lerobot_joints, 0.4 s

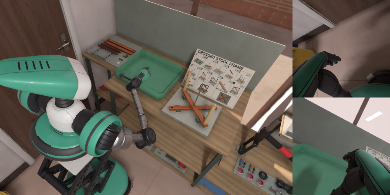R joints 47 24 -47 105 -14 -59 69, 646 -44 977, 65 18 -74, 76 -13 64, 72, tips 15 -12 123, 15 106 124, 6 44 74, -10 40 66, -21 39 59. L joints -7 10 5 22 12 -19 97, -5 333 321, 5 -47 -88, 40 -80 45, 96, tips 15 12 123, 21 -106 124, 4 -106 125, -13 -107 122, -28 -104 102. Torso joints 233. Base. Camera -190 -535 1829, 58 32 -75, 54 -84 6
{"right_j1.pos": 46.9, "right_j2.pos": 23.7, "right_j3.pos": -47.1, "right_j4.pos": 104.5, "right_j5.pos": -14.1, "right_j6.pos": -59.4, "right_j7.pos": 68.6, "right_grip.pos": 75, "right_thumb_x.pos": 15.2, "right_thumb_y.pos": -12.2, "right_thumb_z.pos": 123.0, "right_index_x.pos": 15.3, "right_index_y.pos": 105.7, "right_index_z.pos": 123.6, "right_middle_x.pos": 5.8, "right_middle_y.pos": 44.0, "right_middle_z.pos": 74.1, "right_ring_x.pos": -9.7, "right_ring_y.pos": 40.2, "right_ring_z.pos": 65.7, "right_little_x.pos": -21.5, "right_little_y.pos": 39.3, "right_little_z.pos": 59.3, "left_j1.pos": -7.4, "left_j2.pos": 9.9, "left_j3.pos": 4.8, "left_j4.pos": 22.1, "left_j5.pos": 12.2, "left_j6.pos": -19.2, "left_j7.pos": 96.6, "left_grip.pos": 100, "left_thumb_x.pos": 15.1, "left_thumb_y.pos": 12.0, "left_thumb_z.pos": 123.1, "left_index_x.pos": 21.1, "left_index_y.pos": -105.7, "left_index_z.pos": 124.2, "left_middle_x.pos": 4.0, "left_middle_y.pos": -106.2, "left_middle_z.pos": 125.3, "left_ring_x.pos": -12.5, "left_ring_y.pos": -106.9, "left_ring_z.pos": 121.5, "left_little_x.pos": -28.1, "left_little_y.pos": -104.4, "left_little_z.pos": 102.2, "t1.pos": 232.7, "forward.pos": 0.0, "left.pos": 0.0, "turn_left.pos": 0.0}

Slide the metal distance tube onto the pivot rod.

{"right_j1.pos": 47.0, "right_j2.pos": 23.6, "right_j3.pos": -47.2, "right_j4.pos": 104.6, "right_j5.pos": -14.3, "right_j6.pos": -59.7, "right_j7.pos": 68.5, "right_grip.pos": 75, "right_thumb_x.pos": 15.3, "right_thumb_y.pos": -12.5, "right_thumb_z.pos": 123.0, "right_index_x.pos": 15.1, "right_index_y.pos": 105.8, "right_index_z.pos": 123.5, "right_middle_x.pos": 5.8, "right_middle_y.pos": 44.0, "right_middle_z.pos": 74.0, "right_ring_x.pos": -9.7, "right_ring_y.pos": 40.2, "right_ring_z.pos": 65.7, "right_little_x.pos": -21.0, "right_little_y.pos": 39.6, "right_little_z.pos": 58.5, "left_j1.pos": -7.0, "left_j2.pos": 10.0, "left_j3.pos": 4.7, "left_j4.pos": 21.3, "left_j5.pos": 12.9, "left_j6.pos": -18.8, "left_j7.pos": 95.9, "left_grip.pos": 100, "left_thumb_x.pos": 15.0, "left_thumb_y.pos": 12.0, "left_thumb_z.pos": 123.1, "left_index_x.pos": 21.1, "left_index_y.pos": -105.6, "left_index_z.pos": 124.2, "left_middle_x.pos": 4.0, "left_middle_y.pos": -106.2, "left_middle_z.pos": 125.3, "left_ring_x.pos": -12.6, "left_ring_y.pos": -106.9, "left_ring_z.pos": 121.5, "left_little_x.pos": -28.2, "left_little_y.pos": -104.4, "left_little_z.pos": 102.2, "t1.pos": 232.8, "forward.pos": 62.6, "left.pos": 82.1, "turn_left.pos": 11.2}
